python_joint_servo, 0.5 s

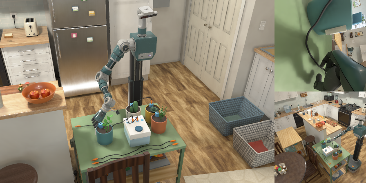R joints 1 39 -5 85 -8 -71 32, 441 -521 9, -29 -45 -84, 85 -53 -1, 12, tips 17 28 106, 18 66 108, 6 43 74, -10 41 64, -22 40 59. Torso joints 846. Base. Camera 2091 -749 1374, -80 28 -54, 32 95 2
arm.servo_j([0.017, 0.674, -0.080, 1.491, -0.139, -1.234, 0.561])
arm.gripper.move(0.012)
arm.move_thumb(0.017, 0.028, 0.106)
arm.move_index(0.018, 0.066, 0.108)
arm.move_middle(0.006, 0.043, 0.074)
arm.move_ring(-0.010, 0.041, 0.064)
arm.move_little(-0.022, 0.040, 0.059)
torso.move(0.846)
base.move(0.000, 0.000, 0.000)

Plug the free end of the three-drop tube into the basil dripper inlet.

arm.servo_j([-0.013, 0.716, -0.038, 1.566, -0.088, -1.264, 0.527])
arm.gripper.move(0.011)
arm.move_index(0.017, 0.066, 0.108)
arm.move_middle(0.006, 0.044, 0.074)
arm.move_ring(-0.010, 0.040, 0.066)
arm.move_little(-0.022, 0.039, 0.060)
